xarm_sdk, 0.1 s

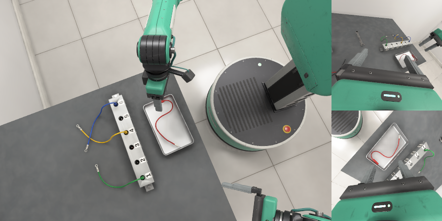R 592 1 150, 4 34 -94, 47 82 32, 68. L 530 355 237, 78 -45 -43, -44 -89 13, 110. Camera 639 214 932, -6 -21 -98, -96 30 -1
right.set_servo_cartesian([591.6, 0.6, 150.1, 161.4, -7.2, 152.8])
right.set_gripper_position(525)
left.set_servo_cartesian([530.2, 355.4, 236.6, 162.8, -62.9, -10.7])
left.set_gripper_position(850)

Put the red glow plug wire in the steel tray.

finish()
